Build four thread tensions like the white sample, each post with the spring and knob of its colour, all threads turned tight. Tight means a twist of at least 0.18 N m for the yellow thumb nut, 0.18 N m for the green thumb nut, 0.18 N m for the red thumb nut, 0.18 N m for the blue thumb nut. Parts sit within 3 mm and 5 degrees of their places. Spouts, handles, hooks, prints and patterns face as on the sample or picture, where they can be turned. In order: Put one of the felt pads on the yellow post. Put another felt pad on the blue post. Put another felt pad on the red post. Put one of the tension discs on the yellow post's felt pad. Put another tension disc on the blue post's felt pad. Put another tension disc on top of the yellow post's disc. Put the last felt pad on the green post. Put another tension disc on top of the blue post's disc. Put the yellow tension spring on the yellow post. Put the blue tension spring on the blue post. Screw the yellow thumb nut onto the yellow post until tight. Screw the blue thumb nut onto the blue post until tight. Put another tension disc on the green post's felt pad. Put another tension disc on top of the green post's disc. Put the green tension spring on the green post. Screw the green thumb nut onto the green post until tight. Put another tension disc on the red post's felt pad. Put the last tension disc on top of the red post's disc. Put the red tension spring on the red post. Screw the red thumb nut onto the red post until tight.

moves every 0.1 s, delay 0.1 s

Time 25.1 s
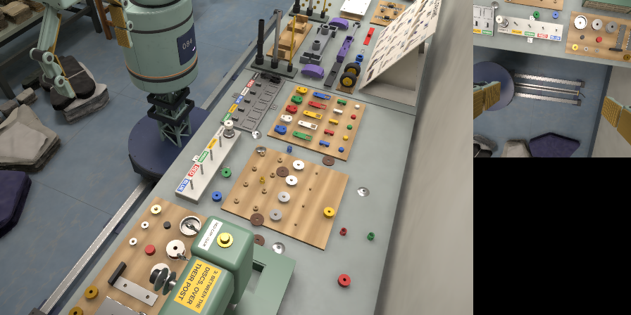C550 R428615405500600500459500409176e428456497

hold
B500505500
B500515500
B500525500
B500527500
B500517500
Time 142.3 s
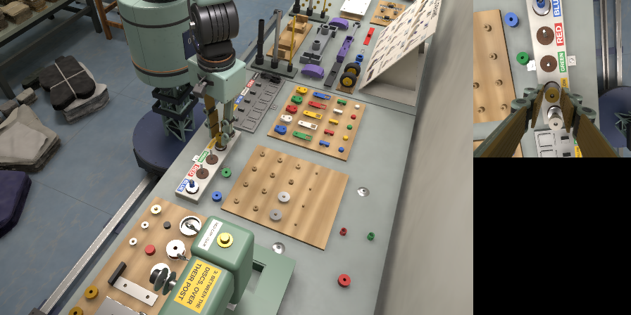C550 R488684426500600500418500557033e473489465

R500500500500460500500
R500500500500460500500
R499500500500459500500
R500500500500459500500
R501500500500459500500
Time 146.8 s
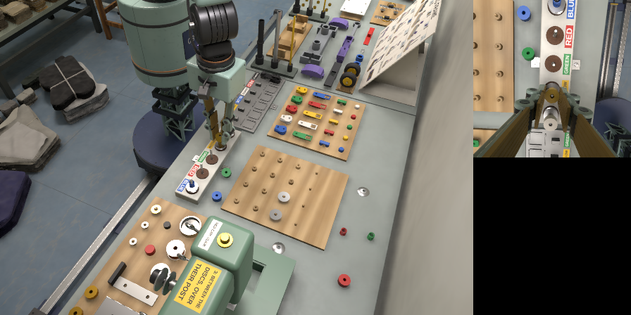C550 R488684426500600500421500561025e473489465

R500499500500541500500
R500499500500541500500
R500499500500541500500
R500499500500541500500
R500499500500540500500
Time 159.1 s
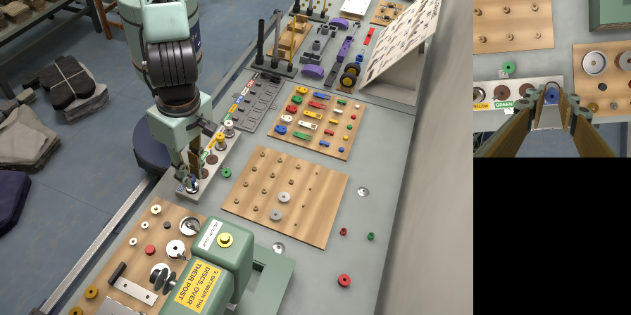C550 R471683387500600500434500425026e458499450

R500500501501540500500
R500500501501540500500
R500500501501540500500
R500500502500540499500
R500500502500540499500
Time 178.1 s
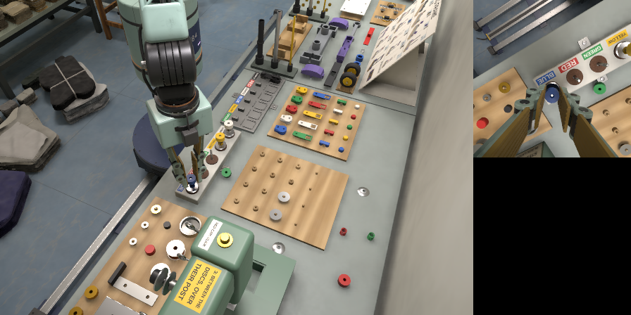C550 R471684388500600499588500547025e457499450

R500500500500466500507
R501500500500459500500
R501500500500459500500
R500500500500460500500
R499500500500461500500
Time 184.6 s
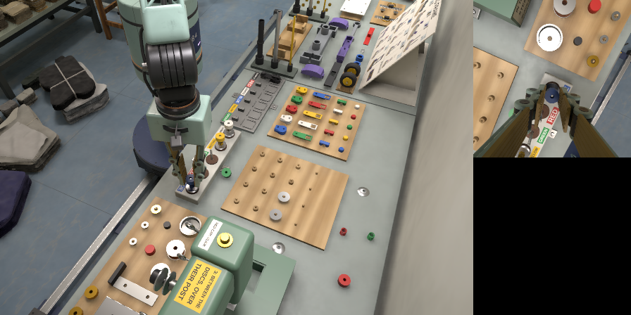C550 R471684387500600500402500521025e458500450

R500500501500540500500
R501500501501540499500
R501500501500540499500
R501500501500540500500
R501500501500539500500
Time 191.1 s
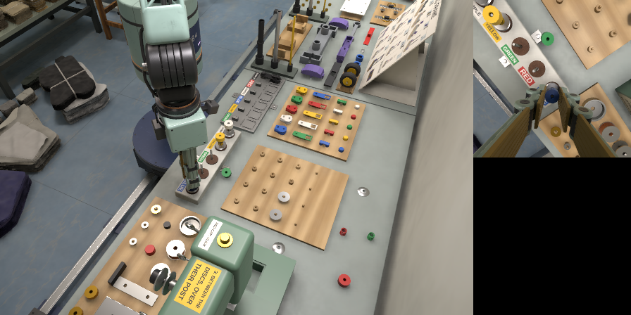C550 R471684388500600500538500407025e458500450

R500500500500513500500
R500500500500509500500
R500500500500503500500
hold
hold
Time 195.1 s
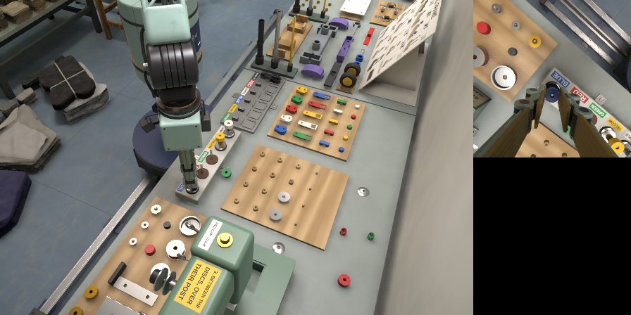C550 R471684387500600500487500599025e458500450

R500500500500512499500
R500500500500510499500
R500500500500505500500
hold
hold
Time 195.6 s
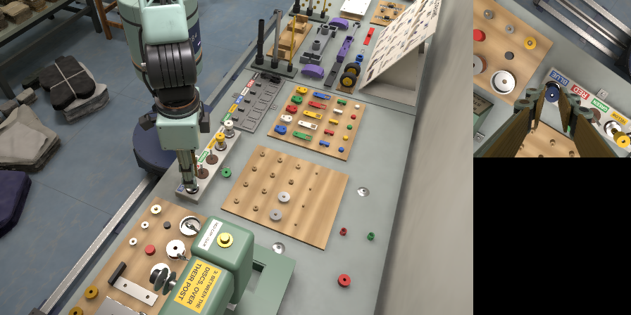C550 R471684387500600500498500600026e458500450

R500500500500508499500
R500500500500514499500
R500500500500516500500
R500500500500514500500
R500500501500509500500
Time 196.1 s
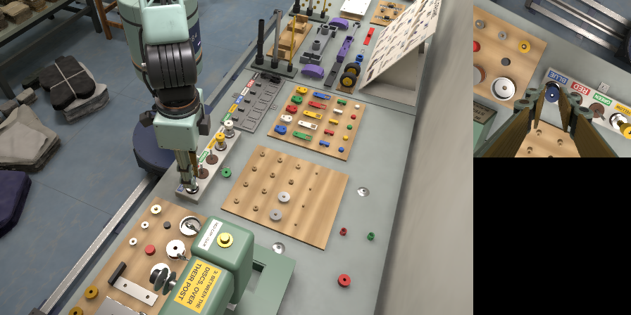C550 R471684387500600500513500599026e458500450

hold
hold
R500500500500500500510
hold
hold
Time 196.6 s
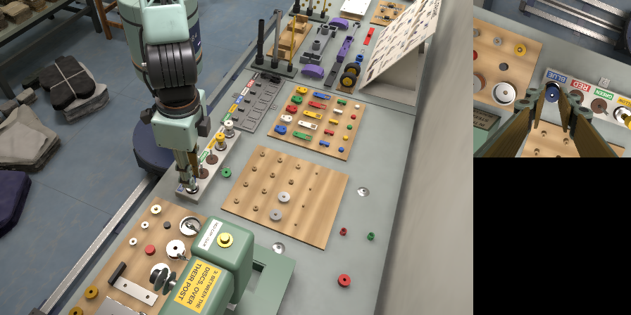C550 R471684387500600500521500598025e458500450

hold
R500498500
R501490500500499500500
R504481497500497500500
R517481487500488500500
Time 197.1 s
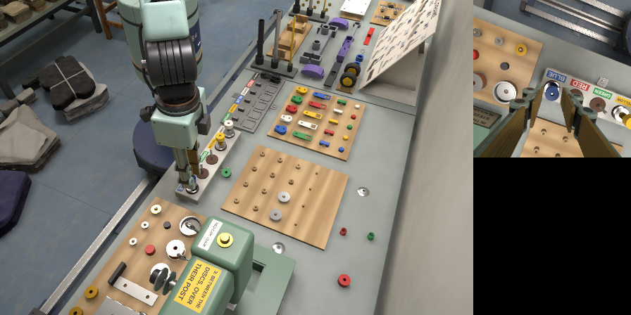C550 R471682387500600500520500598036e457499451

R532488477500479500500
R542498470501470501500
R546502467500465501500
R546506467500463500500
R543507469499462499500
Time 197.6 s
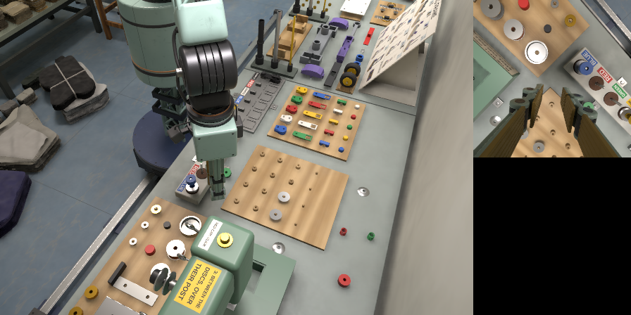C550 R490678374499600501471499596036e467503449

R541508470499462498500
R541510471498462498500
R543513470498462498500
R543516469498463499500
R541521470498466499500
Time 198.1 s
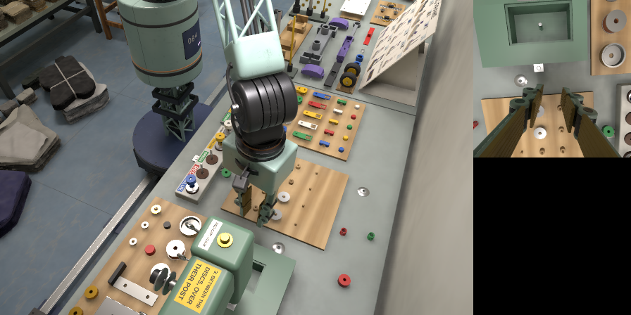C550 R516683356499600501412498547036e483524440

R536526475498471498500
R523525483498480498500
R511522491498489498500
R504512497498495498500
R501505499
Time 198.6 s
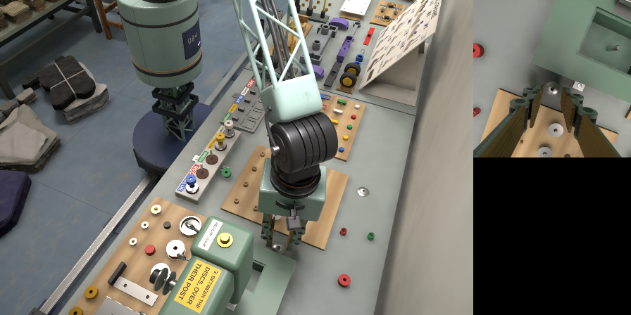C550 R527694349499600501401499516036e490538435

hold
hold
R498502497499500500494
R497503495499501500500
R498507497
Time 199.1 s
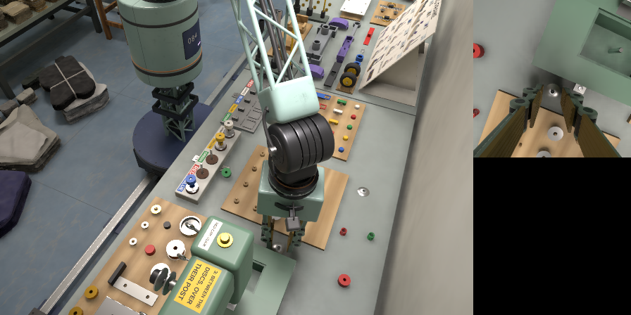C550 R526695348500600500401500516036e490538435

R499510499
R500510500
R500507500
R500503500
R501503500
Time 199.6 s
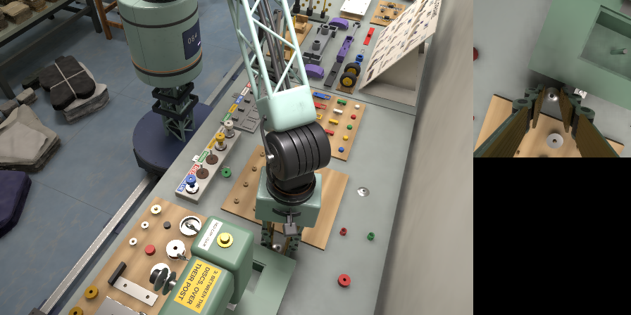C550 R526698347500600499401500517030e490541433

R508502499
R516502498
R522503497
R523503496
R523503497
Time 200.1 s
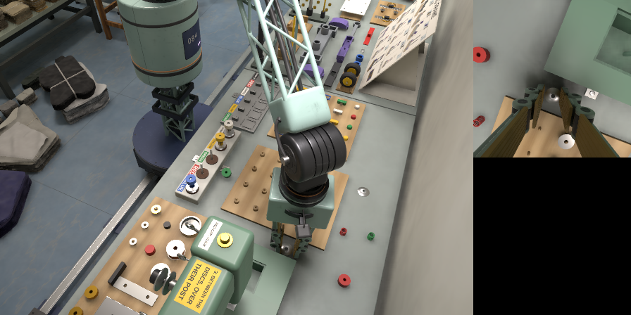C550 R534698346499600500401499517030e494545434

R520503498
R512503498
hold
R501503500
R501503500
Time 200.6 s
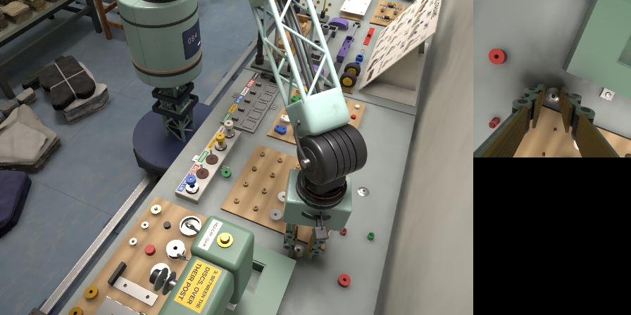C550 R539698346499600500401499517030e498548434

R501502500500500499506
R501497500
R500492500500502499500
R499490500500511499500
R497493500500521500500
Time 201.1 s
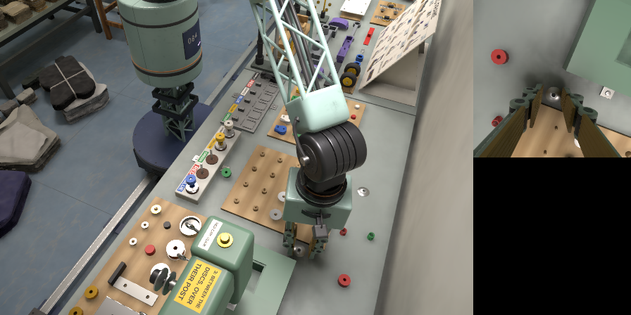C550 R539696346500600500402500520036e497546434

R496497500500523500500
R496498500500519500500
R497498500500511500500
hold
hold
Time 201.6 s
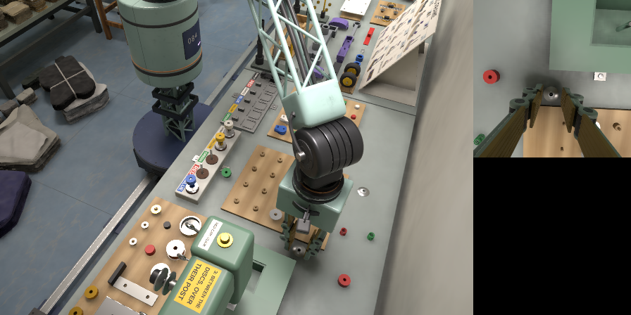C550 R538694346500600499413500549036e496544435

R502506500500499500493
R502512501
R502513501
R501507501
R500502500
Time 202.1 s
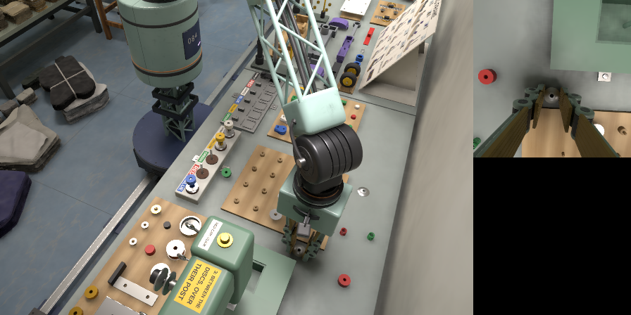C550 R538699346500600500413500548029e497547434

R499502501
R494502503
R488502507
R483502510
R480502511
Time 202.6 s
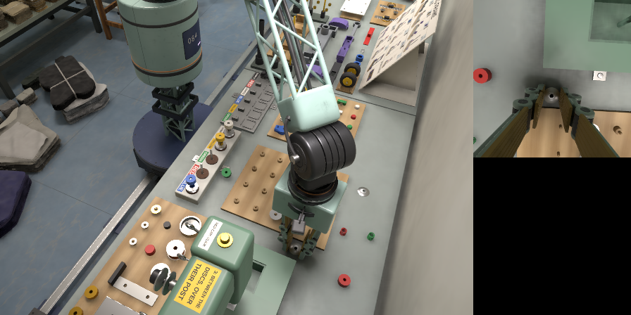C550 R535698348500600499413501548029e496544434

R479502512
R480503511
R482504511
R484504509
R490504506
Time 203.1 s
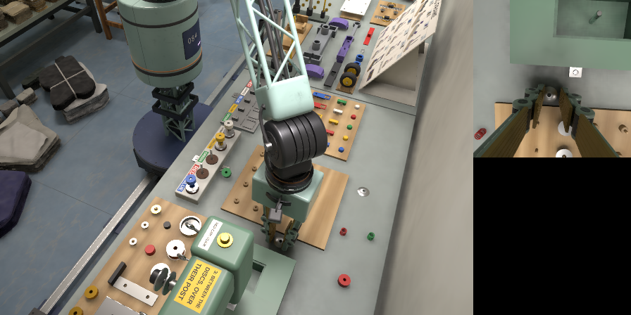C550 R525698353501600498412502548029e490536436

hold
R499504501
hold
R499504501501500501500
R500501500
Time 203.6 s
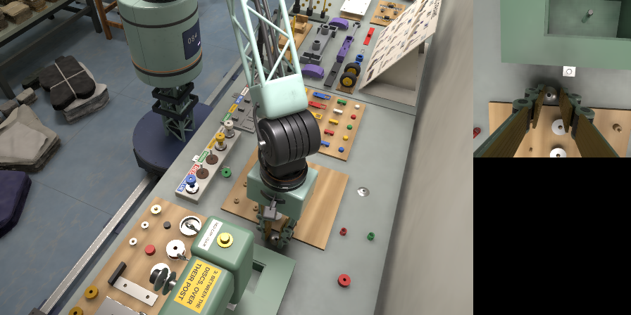C550 R524698354501600499413501548029e489535436

R499491499
R498481495500498501500
R496479485500496500500
R494490477501494500500
R495506481501495500500
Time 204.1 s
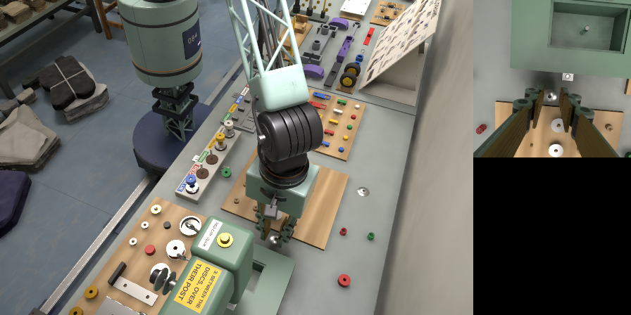C550 R522691348500600500410500544029e487535435

R498514490500497500500
hold
R499503499
hold
R500501500
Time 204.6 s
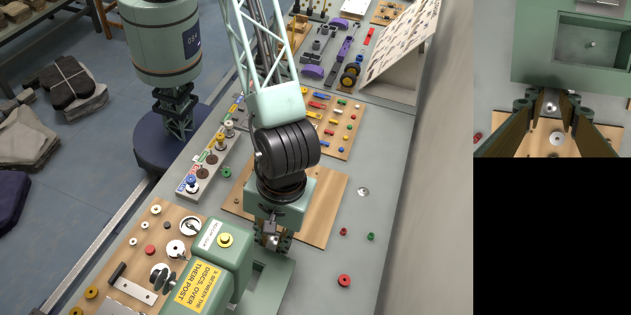C550 R521695346500600500409500541029e486539433

hold
R500500500500500500471
R500501500
R499503501
R499506501
R500510501
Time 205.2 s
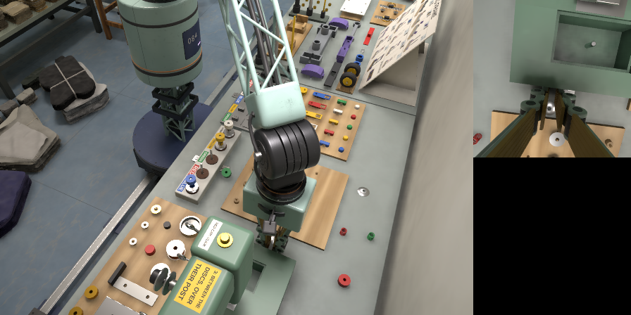C550 R521696346500600500409500541000e486539433

R500510500
R500508500
R501504501
R502502504
R503502506
